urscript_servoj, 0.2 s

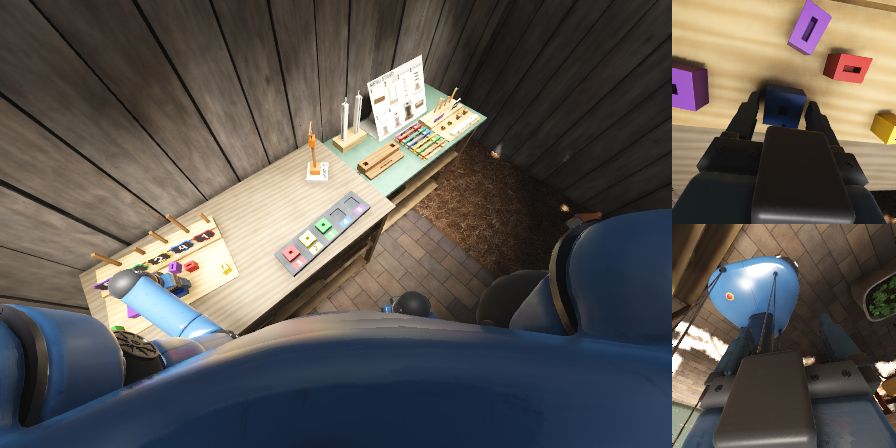R joints -9 -48 135 0 -86 9, 150 -204 856, 1 0 -100, 0 -100 0, 94. L joints 52 4 95 5 -90 -30, 349 529 835, 16 7 -98, 37 -93 -1, 66. Torso joints 741. Base. Camera 94 -9 1648, 47 -7 -88, -14 -99 0
servoj([-0.1593, -0.8405, 2.3497, 0.0000, -1.5036, 0.1603]) # right
rq_move(0) # right
servoj([0.9071, 0.0611, 1.6554, 0.0827, -1.5628, -0.5199]) # left
rq_move(75) # left
set_torso([0.741])
set_base([0.000, 0.000, 0.0000])

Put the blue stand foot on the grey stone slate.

rq_move(148) # left
set_base([0.000, 0.000, 0.0001])
